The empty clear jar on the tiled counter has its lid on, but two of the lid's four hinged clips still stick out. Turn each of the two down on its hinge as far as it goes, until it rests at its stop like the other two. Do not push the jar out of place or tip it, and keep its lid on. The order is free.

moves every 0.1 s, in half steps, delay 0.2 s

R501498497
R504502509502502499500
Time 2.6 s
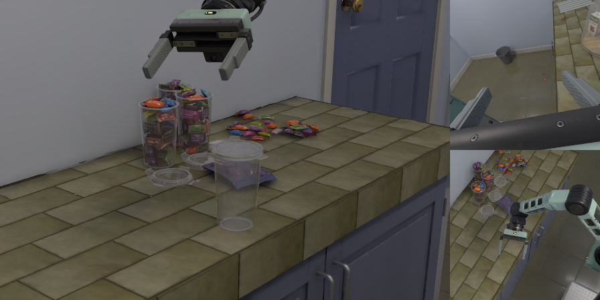C518 R490554509465543417410508542110e564472523

R509508527506504498500
R518516551511508495500
R522522571515510494500
R527528589518512490500
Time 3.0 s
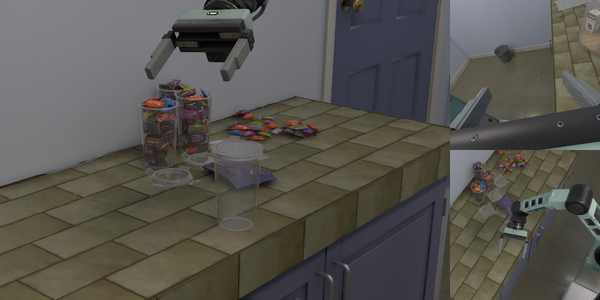C518 R491556512464545418411508544110e564472524

R529536603519514489500
R531538608521516489500
R534540610521516489500
R534544610521516489500
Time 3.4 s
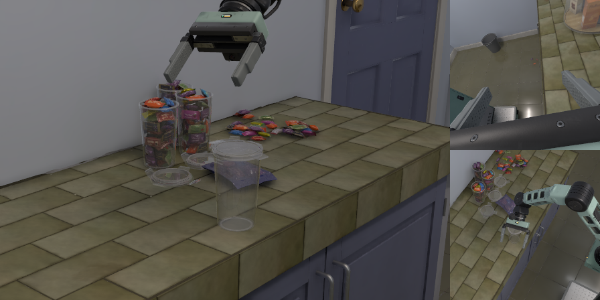C518 R496562531461557428415508553110e566473528

R532546606521516489500
R530550607524516490500e491520524
R531552604524516490500e488524523
R529556594521514489500
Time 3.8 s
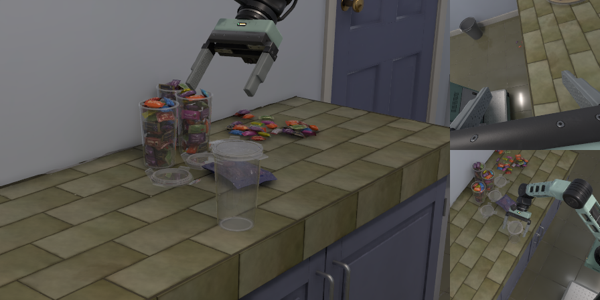C518 R502571553458569441422506563110e566475533

R527556582518514490500
R520552561517512493500
R514548544513510494500
R508538525511506495500
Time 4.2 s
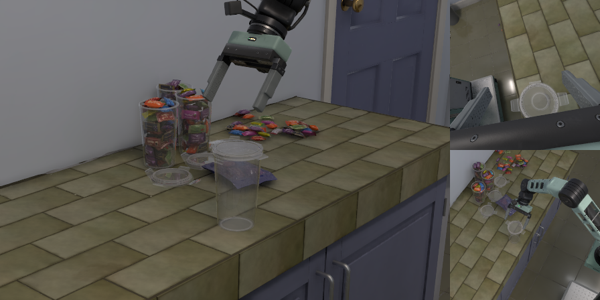C518 R508582571458579455429503570110e564481538

R504530514507504497500
R502516504
R502508499502502499500
R501500497
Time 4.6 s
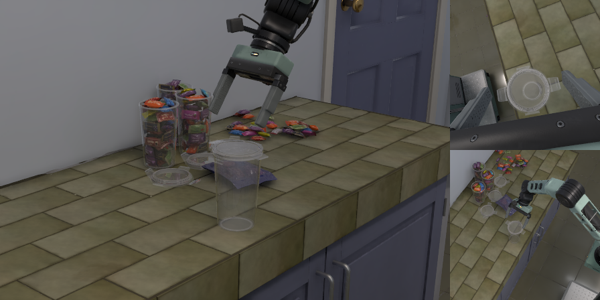C518 R509590576459583462432500573110e562484541

hold
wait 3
R500496496
hold
hold
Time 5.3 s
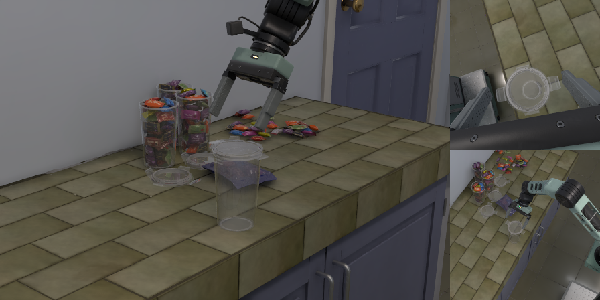C518 R509590576459583463433500574110e562484541

R501496497
hold
hold
R503510497
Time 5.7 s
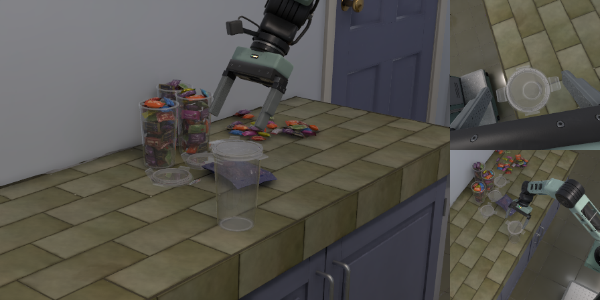C518 R509590576459583463433500574110e562484541

R504522494
R504534494
R503536497
R503534497
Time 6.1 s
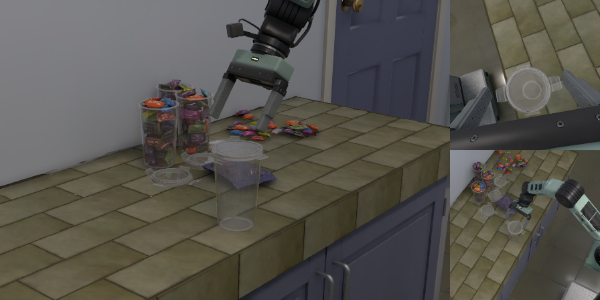C518 R510592576459583463432500574110e561485542

R503530497
R501522497
R501518497
R501514497
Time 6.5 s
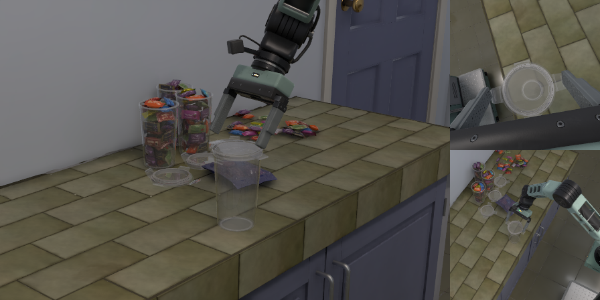C518 R510599575459583463433500574110e560489544

R501514497
R501516497
R499516498
R502514499
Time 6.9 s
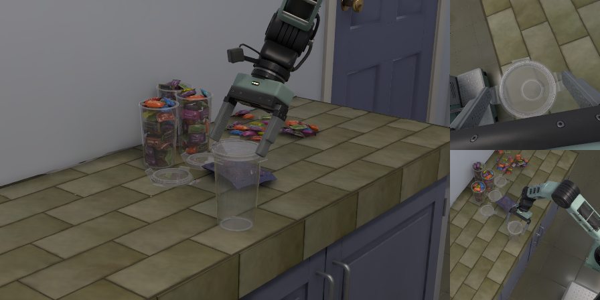C518 R510603575459583463432500574110e559491545

R502512499
R502508499
hold
hold
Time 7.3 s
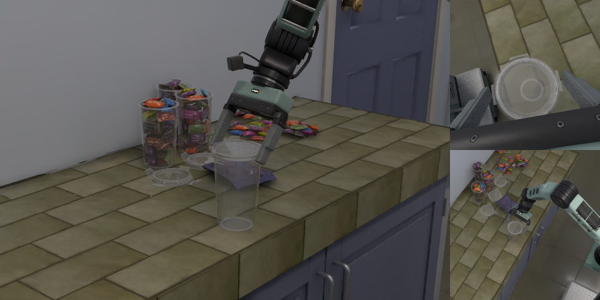C518 R510606575459583463432500574110e558493547

hold
R501484497
R501468497
R501450497e506472478
R503440497
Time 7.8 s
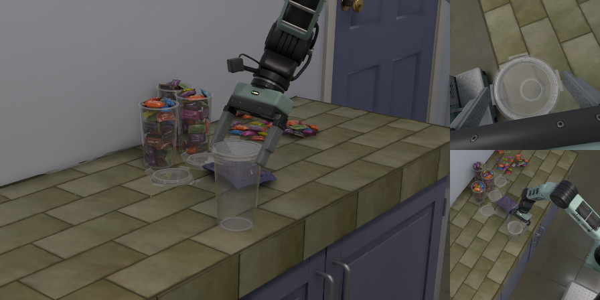C518 R510606575459583463432500574110e558493547

R512430493
R526424489
R542430482
R558440477
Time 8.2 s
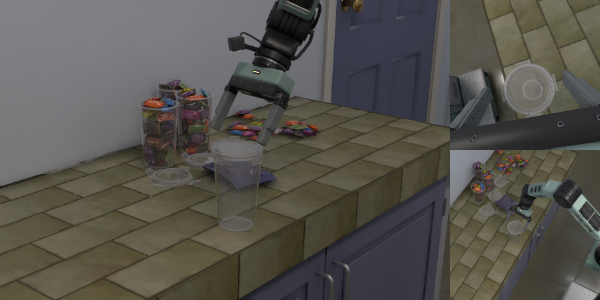C518 R511595575459583463433500574110e561486542

R561454476
R556464478
R540476483
R529484487
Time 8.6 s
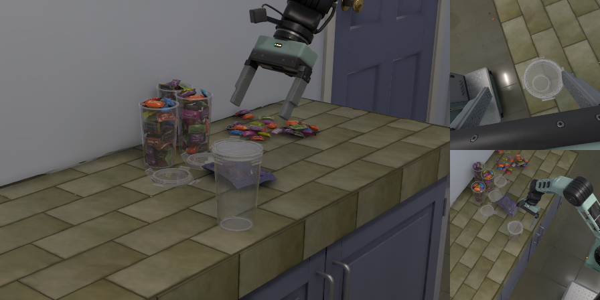C518 R521583572459583463433500574110e569475536

R514490492
hold
R501498497
hold
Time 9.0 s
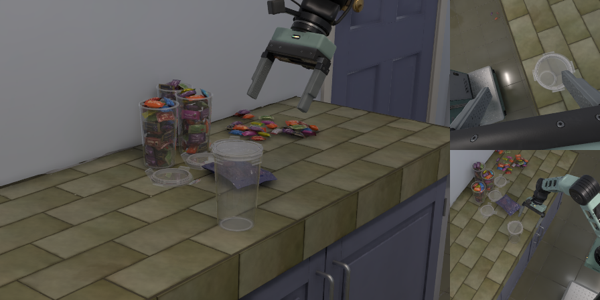C518 R527580569459583463433500574110e573471534

hold
hold
hold
hold
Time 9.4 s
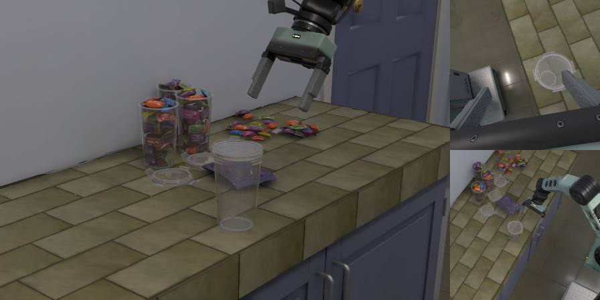C518 R527580569459583463433500574110e573471534

hold
hold
hold
hold
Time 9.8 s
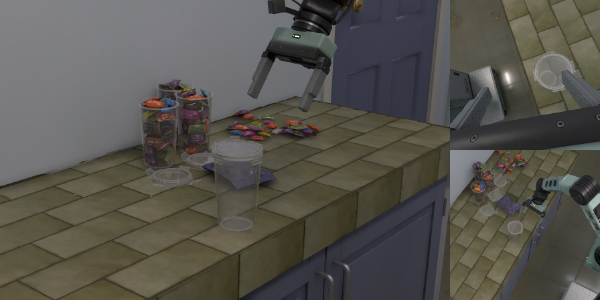C518 R527580569459583463433500574110e573471534

done
